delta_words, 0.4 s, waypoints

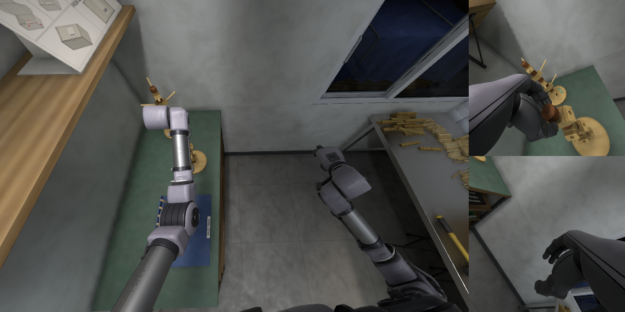R 372 614 281, 34 90 26, -27 -17 95, 43, tips 15 18 124, 23 76 125, 5 76 125, -11 40 66, -27 38 59. L -269 581 425, 1 100 0, 41 -1 -91, 36, tips 15 -21 124, 23 -71 126, 5 -71 126, -12 -42 58, -28 -39 53. Base. Camera 964, 0 90 44, 100 0 0

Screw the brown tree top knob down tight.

R right 0 tipaway 0t500500500i500500500r500501499l500500500 L right 1 up 1 away 1 ccw 51 tipleft 1 close 11t500494500i499507500m500505500r500502508l500502507 B500500500
